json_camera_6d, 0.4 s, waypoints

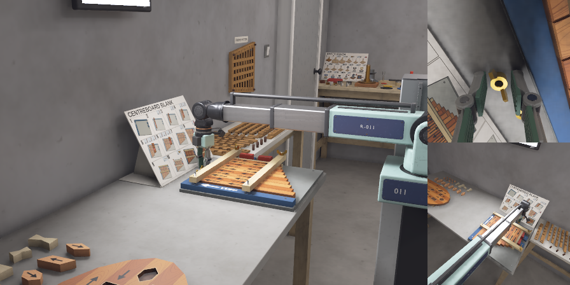R -40 93 1852, 0 97 26, 67 19 -72, 28. Base. Camera 1440, 0 -97 -26
{"arm": {"position": [-0.040, 0.093, 1.852], "rotation": [0.742, -0.173, 0.648, 0.671, 0.190, -0.717], "gripper": 0.028}, "base": [0.000, 0.000, 0.000]}

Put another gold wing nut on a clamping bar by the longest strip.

{"arm": {"position": [-0.040, 0.092, 1.852], "rotation": [0.742, -0.172, 0.648, 0.671, 0.190, -0.717], "gripper": 0.008}, "base": [0.000, 0.000, 0.000]}
